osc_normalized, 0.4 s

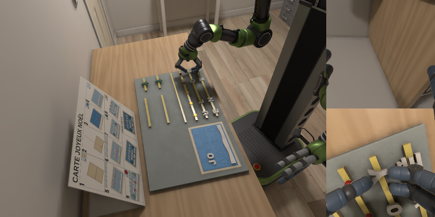R 396 -273 27, -5 3 -100, -84 54 6, 19, tips 0 -19 130, 12 17 131, -12 17 131. L 492 370 144, 94 -5 -34, -34 2 -94, 126, tips 0 75 145, 12 -74 147, -12 -74 147. Base. Camera 869 469 776, -25 -61 -76, -88 47 -9

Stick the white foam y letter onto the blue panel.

[0.000, 0.001, -0.018, 0.000, 0.000, 0.000, 0.70, 0.000, 0.000, 0.000, 0.000, 0.000, 0.000, 0.000, 0.000, 0.000, 0.000, 0.000, 0.000, 0.000, 0.000, 0.000, -1.00, 0.000, 0.000, 0.000, 0.000, 0.000, 0.000, 0.000, 0.000, 0.000, 0.000, 0.000, 0.000]
